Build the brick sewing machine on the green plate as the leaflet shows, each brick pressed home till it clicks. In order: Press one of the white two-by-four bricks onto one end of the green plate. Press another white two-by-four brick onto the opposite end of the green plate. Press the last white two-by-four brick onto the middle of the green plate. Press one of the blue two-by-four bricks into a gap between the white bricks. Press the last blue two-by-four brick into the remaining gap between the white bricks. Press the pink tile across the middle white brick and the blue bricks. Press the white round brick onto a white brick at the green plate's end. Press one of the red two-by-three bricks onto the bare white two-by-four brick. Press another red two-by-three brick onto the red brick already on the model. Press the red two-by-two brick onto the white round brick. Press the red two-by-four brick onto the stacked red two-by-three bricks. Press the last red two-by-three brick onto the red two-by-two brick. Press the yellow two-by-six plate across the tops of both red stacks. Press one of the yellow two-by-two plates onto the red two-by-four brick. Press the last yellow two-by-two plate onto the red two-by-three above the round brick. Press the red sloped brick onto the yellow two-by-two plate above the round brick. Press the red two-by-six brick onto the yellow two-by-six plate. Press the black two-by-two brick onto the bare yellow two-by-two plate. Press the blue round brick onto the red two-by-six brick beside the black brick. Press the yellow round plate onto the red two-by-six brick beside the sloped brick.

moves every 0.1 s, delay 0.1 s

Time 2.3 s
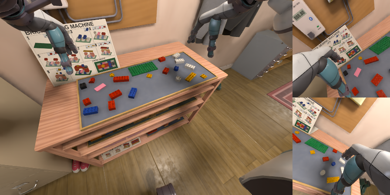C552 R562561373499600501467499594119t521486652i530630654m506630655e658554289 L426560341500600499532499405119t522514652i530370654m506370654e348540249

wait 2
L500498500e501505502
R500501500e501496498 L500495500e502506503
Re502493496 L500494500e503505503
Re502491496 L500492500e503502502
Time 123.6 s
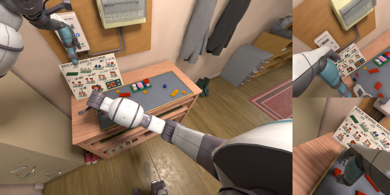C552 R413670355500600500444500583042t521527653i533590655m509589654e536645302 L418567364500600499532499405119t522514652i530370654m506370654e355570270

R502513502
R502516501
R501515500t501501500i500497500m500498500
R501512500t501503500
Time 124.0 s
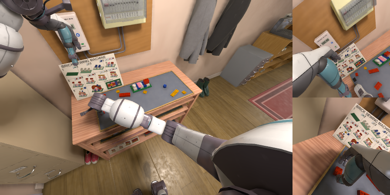C552 R414675355500600500444500583042t521527653i533589655m509589654e537646300 L418567364500600499532499405119t522514652i530370654m506370654e355570270

R500508500t501511499i500494499m500495499
Rt500499500i500499500m500499500
Rt500498500i500501500
Rt500498500i500499500m500499500
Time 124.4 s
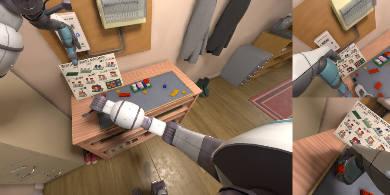C552 R414678355500600500444500583036t521530653i533586655m509586654e537646300 L418567364500600499532499405119t522514652i530370654m506370654e355570270

Rt500503501i500495500m500495500
hold
Rt500504500i500495500m500496500
Rt500501500i500499500m501500500
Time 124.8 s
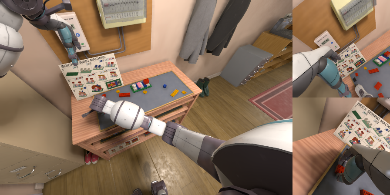C552 R414678355500600500444500583030t522532654i534581655m509582654e537646300 L418567364500600499532499405119t522514652i530370654m506370654e355570270

Rt501514497i499494498m500495498
Rt502527492i498488496m499489495
Rt504536487i498483494m498484493
R501498501
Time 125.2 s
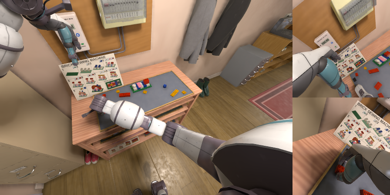C552 R414678355500600500444500583026t521535653i533581654m509581654e537646300 L418567364500600499532499405119t522514652i530370654m506370654e355570270

R504489504i498482494m499483493
R509480510m500483494
R519478522500501500500e512491516
R529482533499502500500e519490519
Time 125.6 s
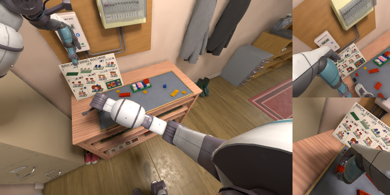C551 R418671360500600500445500583025t522535653i533581654m509581654e540644303 L418567364500600499532499405119t522514652i530370654m506370654e356570270

R535486540499503500500e523491517
R536489541500503500500e523491515
R536490541500503499500e523490515
R536491540500503499500
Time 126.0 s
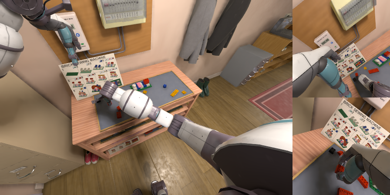C552 R431666375500600500448500585025t522535653i533581654m510581654e550640310 L418567364500600499532499405119t522514652i530370654m506370654e355570270

R536492540500503500500
R537491541500503500500
R537491542500503500500
R536491541500503499500
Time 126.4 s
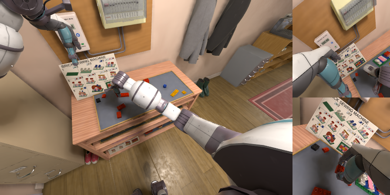C552 R447662392500600499451501587025t522535653i533581654m510581654e558636315 L418567364500600499532499405119t522514652i530370654m506370654e355570270

R536492541501503499500e519486514
R536492541501503500500
R537496541500503500500
R535500539500503500500
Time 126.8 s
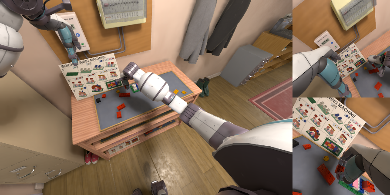C552 R463659410500600500455501589025t522535653i533581654m510581654e566630321 L418567364500600499532499405119t522514652i530370654m506370654e355570270

R525508528
R515515516
R505512506
R501505502
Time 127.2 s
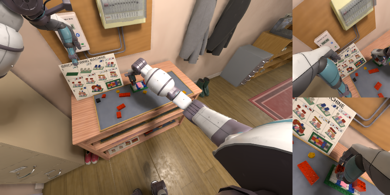C552 R472663420500600499457501590025t522535653i533581654m510581654e568629322 L418567364500600499532499405119t522514652i530370654m506370654e355570270

hold
hold
hold
hold
R500502499500502500500
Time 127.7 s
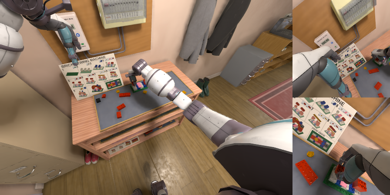C552 R472663421500600500457500590025t522535653i533581654m510581654e568629322 L418567364500600499532499405119t522514652i530370654m506370654e355570270

R501504498500504500500
R501504499
R501503500
R500503500
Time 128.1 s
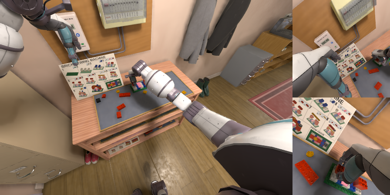C551 R473665420500600500460500592025t522535653i533581654m510581654e568630321 L418567364500600499532499405119t522514652i530370654m506370654e355570270

R500504499
R500503500
hold
R500503501
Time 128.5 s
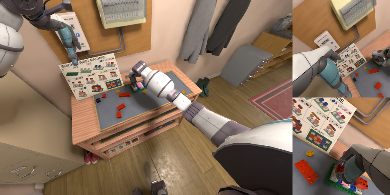C551 R473666420500600500460500592025t522535653i533581654m510581654e568630321 L418567364500600499532499405119t522514652i530370654m506370654e355570270

R500505501
R500510500
R500513500
R500516500
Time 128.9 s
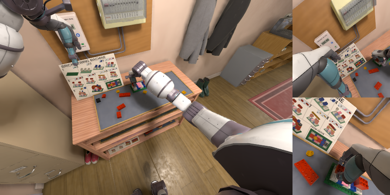C551 R472667421500600500460500592025t522535653i533580654m510581654e567631321 L418567365500600499532499405119t522514652i530370654m506370654e355570270

R500518500
R501519500
hold
hold
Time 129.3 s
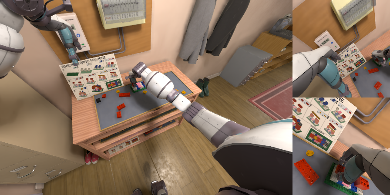C551 R472667422500600501460499592025t521535653i533580654m510580653e567631321 L418567365500600499532499405119t522514652i530370654m506370654e355570271

hold
R500509500t503527492i498487497m499488496
R500502500t501509498i500496499m500496499
R500501500t500499500i500500499m500499500
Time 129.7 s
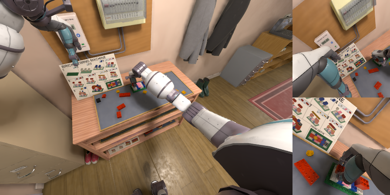C551 R472667421500600500460500592025t521535653i533580654m509581654e567631321 L418567365500600499532499405119t522514652i530370654m506370654e355570271

Ri500500499m500500499
R501500499t500500499i500501500m500501500
R500497499t500501500
R500488499t500499500i500502500m500502500
